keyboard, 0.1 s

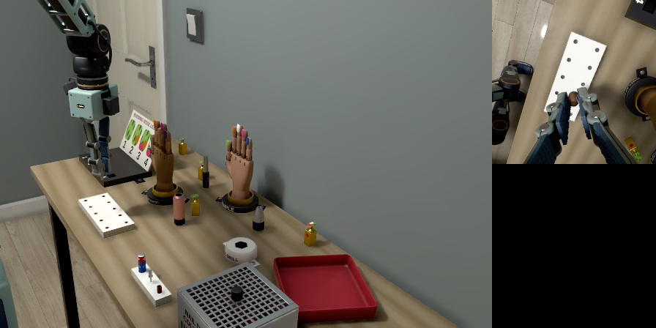R -316 442 982, 0 100 0, 33 0 94, 14. Base. Camera 575, 1 40 92, 100 -3 0

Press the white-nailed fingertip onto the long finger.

> d5 r9 w5 q8 x14
